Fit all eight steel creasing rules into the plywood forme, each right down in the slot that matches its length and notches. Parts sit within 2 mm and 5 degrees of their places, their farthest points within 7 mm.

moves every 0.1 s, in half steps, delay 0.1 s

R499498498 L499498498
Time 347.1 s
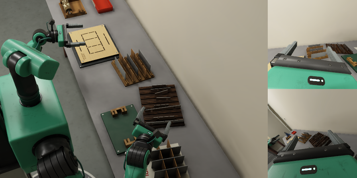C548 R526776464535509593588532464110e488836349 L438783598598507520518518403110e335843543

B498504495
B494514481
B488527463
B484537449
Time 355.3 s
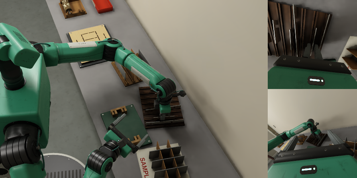C548 R505776452559509580575532442110e437836351 L538843511500600500510500401015e473789578

L500500500500500500485
L497498500
hold
hold
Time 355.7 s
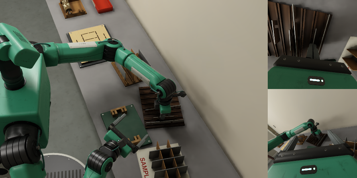C548 R505776452559509580575532442110e437836351 L538843511499600500510500401001e473789577

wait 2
L499474502
L497448500500502500500
L497420500500508500500
L496402505500514500500
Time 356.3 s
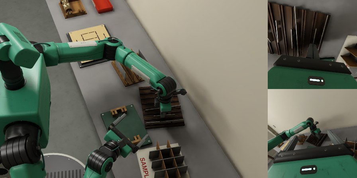C548 R505776452559509580575532442110e437836351 L538838511500600500510500400001e474787578

L485398524500518500500
L474408548500522500500
L460444578500522500500
L449476600500522500500
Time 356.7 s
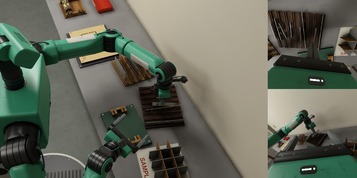C548 R505776452559509580575533442110e437836351 L535817516500600501496501400001e473777583

L443494608500522500500
L443500608500522500500
L443500608499522502500
L443500608500522503500
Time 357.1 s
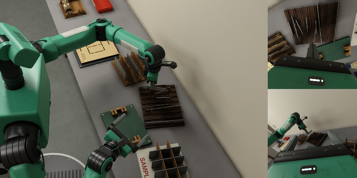C548 R505776452559509580575532442110e437836351 L524814538500600501479501402001e459776603

L444498607502520501500
L444498607502520501500
L443498605500522500500
L444498607500522500500
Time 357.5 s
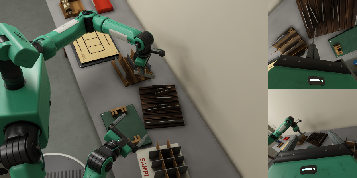C548 R505776452559509580575532442110e437836351 L512814562500600501464500407001e440775619

L445498605502522501500
L444498604502522501500
L443498605500522500500
L444498607500520500500
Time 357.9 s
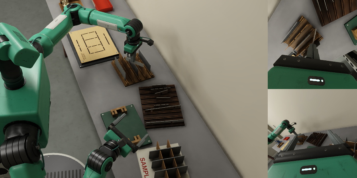C548 R505776452559509580575532442110e437836351 L500814586499600501448500414001e419773630

L444498607502520501500
L444498604502522501500
L445498602500522500500
L444498604500522500500
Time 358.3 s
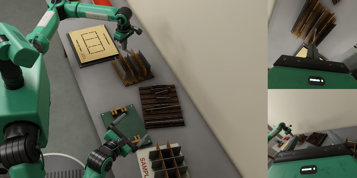C548 R505776452559509580575532442110e437836351 L488814610499600501435500424001e399770635

L444496604502522501500
L445496605502522501500
L445496605502522501500
L443496605501522498500
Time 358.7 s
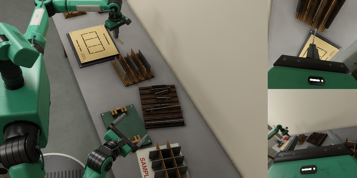C548 R505776452559509580575532442110e437836351 L476814633499600501423500436001e383766636

L444498604501522498500
L445504602502522501500
L456532583502522501500
L468562559502520501500
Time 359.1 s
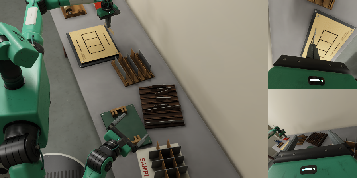C548 R505776452559509580575532442110e437836351 L463816659499600501413500451001e372762635

L482572532503516500500
L494564508501514498500
L500546497
L501528496500504500500
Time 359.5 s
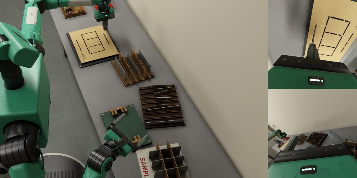C548 R505776452559509580575532442110e437836351 L459830666499600501408500462001e371762635

L498512496
hold
hold
hold
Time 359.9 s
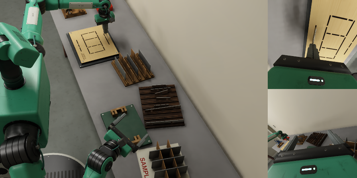C548 R505776452559509580575532442110e437836351 L459834665499600501407500463001e372762635

hold
hold
L500496497
L501496496
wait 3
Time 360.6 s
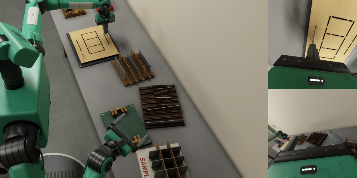C548 R505776452559509580575532442110e437836351 L460834665499600501407500463001e372763635

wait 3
L497508495
L496518492502500501500
L498518493
L498514496
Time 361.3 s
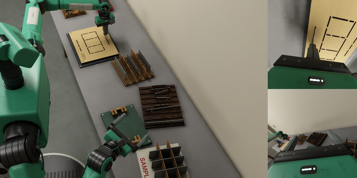C548 R505776452559509580575532442110e437836351 L459837664499600502407499463001e372763635

L498510499
L498506499
L498504499
hold
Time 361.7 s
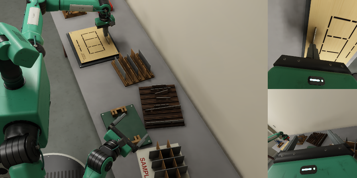C548 R505776452559509580575532442110e437836351 L459839664499600502407499463001e373763636

L500500497
L501498498
L497498497
L494498498
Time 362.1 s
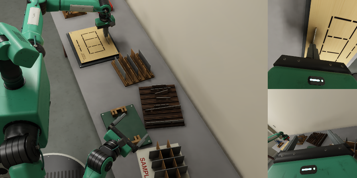C548 R505776452559509580575532442110e437836351 L460840664499600502407499463001e373763636

hold
L498500499
L500506500500500500500
L500510500
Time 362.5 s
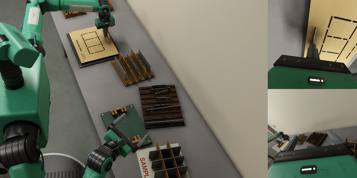C548 R505776452559509580575532442110e437836351 L459840664499600502407500463001e373763636

L498508499500500500500
hold
hold
L500514497
L500522497497500500500
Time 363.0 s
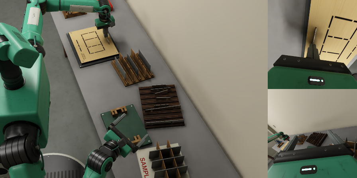C548 R505776452559509580575532442110e437836352 L459841664499600502407500463001e373763636

L500526497
L498532496
L498536496
L498538499
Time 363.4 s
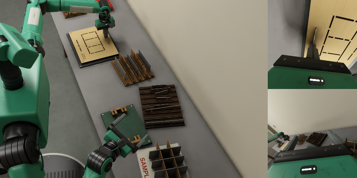C548 R505776452559509580575532442110e437836352 L459843664499600502407500463001e374764636

L500532497
L500530497
L500514497
L500500497
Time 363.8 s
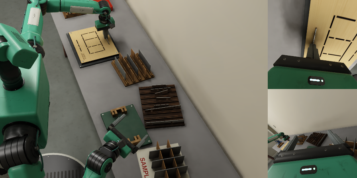C548 R505776451559509580575533442110e437836352 L459844664499600501407500463001e375764636

L500496497
hold
hold
hold
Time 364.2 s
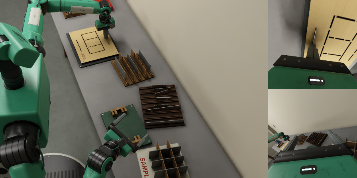C548 R505776452559509580575532442110e437836352 L459844664498600501407499463001e374764636

L500496497500500497514
hold
hold
hold
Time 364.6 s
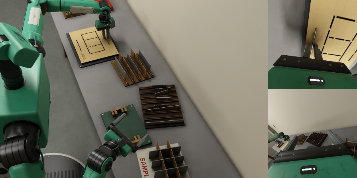C548 R505776452559509580575532442110e437836351 L459844664499600501407500463015e374764636

L497494497
L497472497500504500500
L500446497500510500500
L502416494500522500500
L508400484500532500500
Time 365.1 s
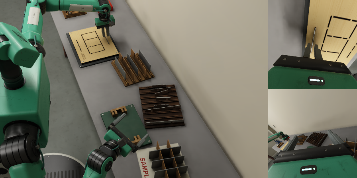C548 R505776452559509580575532442110e437836351 L459838664500600501406500466015e373763635

L529418452500538500500
L550454420500540500500
L564482405500538500500
L568494401500538500500
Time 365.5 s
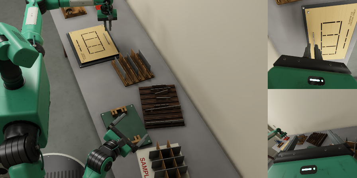C548 R505776452559509580575532442110e437836351 L466822654500600501400500493015e374763636

L566498399500538500500
L566498397499540502500
L566498399500538500500
L568498398500538500500e580522493
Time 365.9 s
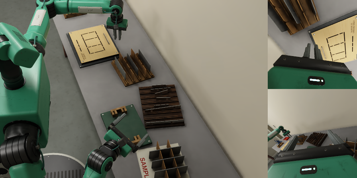C548 R505776452559509580575532442110e437836352 L481821633499600500403499523015e388769636

L567498399500538500500e584520489
L567496399500540500500
L565498401500538500500
L565498401498538499500
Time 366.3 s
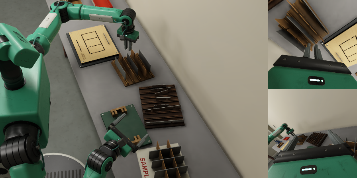C548 R505776452559509580575532442110e437836352 L496821610499600501414499551015e406774634

L566498399498540499500
L565498401500538500500
L566498397500538500500
L565500401500538500500
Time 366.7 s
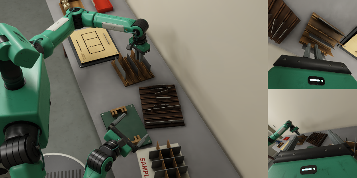C548 R505776452559509580575532442110e437836352 L511821588500600501433499574015e427779626

L566498399500538500500
L566498399498538499500
L565498401498540499500
L566500399500540500500
